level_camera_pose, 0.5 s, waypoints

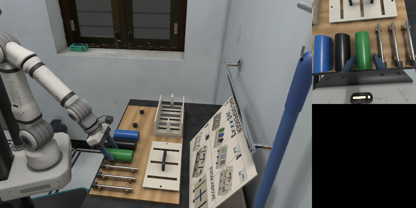R -177 672 738, 48 87 -7, -13 0 -99, 55. Base. Camera 1551, 0 51 86, 100 0 0
R456668434548587493487500401055 B500500500

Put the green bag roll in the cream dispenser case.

R456670434548587493487499401039
